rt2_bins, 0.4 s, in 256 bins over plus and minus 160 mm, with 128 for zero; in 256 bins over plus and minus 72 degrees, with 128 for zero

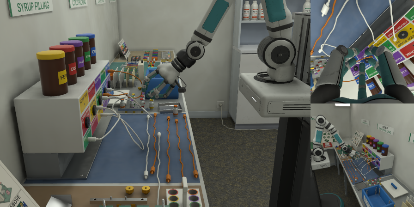R 548 -31 1001, 73 -4 -68, 67 -16 72, 33, tips 0 -25 147, 23 -8 146, 15 20 147, -15 20 146, -24 -7 146. Base. Camera 496 1192 1375, 2 -94 -33, -100 -2 -2

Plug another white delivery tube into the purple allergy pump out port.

0 121 128 122 114 145 144 201 128 128 128 128 128 128 128 128 128 128 128 128 128 128 128 128 128 128
